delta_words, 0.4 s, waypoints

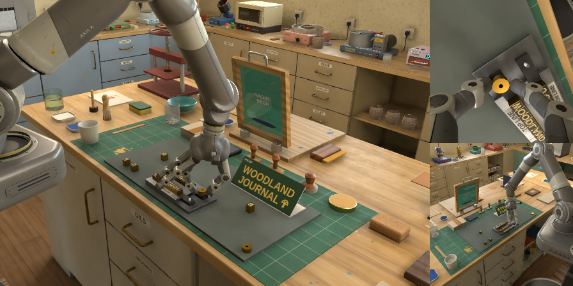R -25 640 1070, -15 99 -1, -98 -15 -11, 24, tips 0 -25 176, 30 124 157, 0 22 178, -30 123 159. Base. Camera 693, 1 42 91, 100 -2 0

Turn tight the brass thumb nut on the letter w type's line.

R left 1 cw 2 close 19t500509497i500495503m500487496r500499501 B500500500
